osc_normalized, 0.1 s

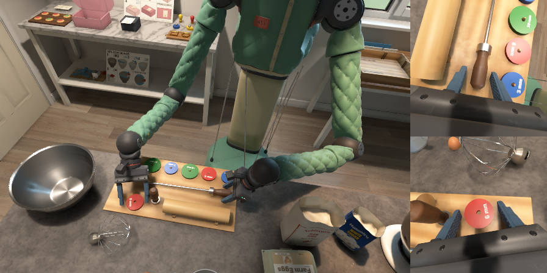R 905 -255 24, 61 35 -71, 49 -87 0, 77. L 750 41 27, 11 -49 -87, -97 -22 0, 50. Camera 1187 84 824, -63 -20 -75, -37 93 5

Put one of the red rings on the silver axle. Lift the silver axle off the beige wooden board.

[-0.003, -0.004, 0.000, 0.000, 0.000, 0.000, 0.34, 0.000, 0.000, -0.005, 0.000, 0.003, -0.001, 0.82]
